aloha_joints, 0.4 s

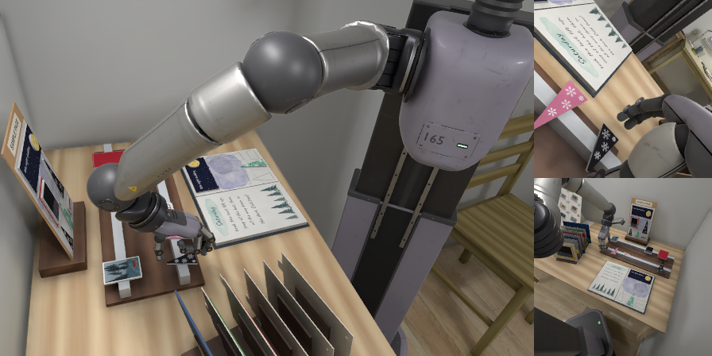R joints 105 12 -44 86 -133 78 -21, 326 -378 60, 0 0 -100, -63 77 0, 63, tips 13 1 105, 20 77 106, 6 77 105, -8 34 55. Torso joints 836. Base. Camera 764 -127 623, -77 -20 -61, -33 94 11
[1.826, 0.209, -0.766, 1.493, -2.330, 1.364, -0.363, 0.78, 0.013, 0.001, 0.105, 0.020, 0.077, 0.106, 0.006, 0.077, 0.105, -0.008, 0.034, 0.055, 0.836, 0.000, 0.000, 0.000]

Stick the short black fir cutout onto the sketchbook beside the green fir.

[1.768, 0.230, -0.735, 1.451, -2.306, 1.339, -0.362, 0.78, 0.013, 0.001, 0.105, 0.020, 0.078, 0.105, 0.005, 0.078, 0.105, -0.008, 0.034, 0.055, 0.836, 0.000, 0.000, 0.000]
